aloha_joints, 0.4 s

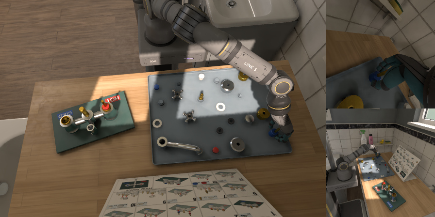R joints -13 62 48 69 -82 44 63, 541 382 872, 0 0 -100, 94 35 0, 31, tips 12 17 104, 20 61 105, 6 61 106. Torso joints 537. Base. Camera 747 -16 1600, -42 0 -91, 7 100 -3
[-0.233, 1.090, 0.843, 1.210, -1.426, 0.763, 1.102, 0.39, 0.012, 0.017, 0.104, 0.020, 0.061, 0.105, 0.006, 0.061, 0.106, 0.537, 0.000, 0.000, 0.000]

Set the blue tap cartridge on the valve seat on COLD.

[-0.234, 1.091, 0.842, 1.211, -1.428, 0.761, 1.104, 0.28, 0.013, 0.022, 0.104, 0.020, 0.056, 0.105, 0.006, 0.055, 0.106, 0.537, 0.000, 0.000, 0.000]
